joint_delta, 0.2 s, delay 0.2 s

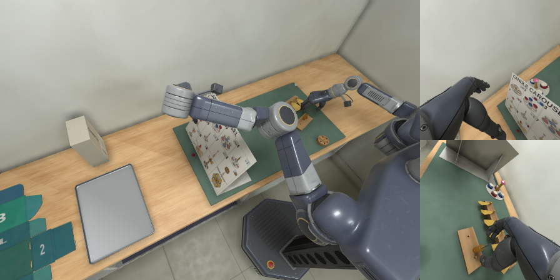R joints 90 76 -93 94 103 -62 -50, 428 -364 103, 0 0 -100, 68 73 0, 45, tips 15 17 124, 24 77 125, 7 76 125, -10 40 66, -21 40 59. L joints -8 111 75 59 -55 -107 -57, 601 289 418, 2 -23 -97, -93 35 -10, 96, tips 15 12 123, 21 -106 124, 4 -106 125, -13 -107 122, -28 -104 102. Torso joints 567. Base. Camera 198 537 981, 39 -33 -86, -60 -80 4

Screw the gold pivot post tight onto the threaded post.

R501465477484474517479488t501509499i499493499m500494499r500500500l500500500 B500500500
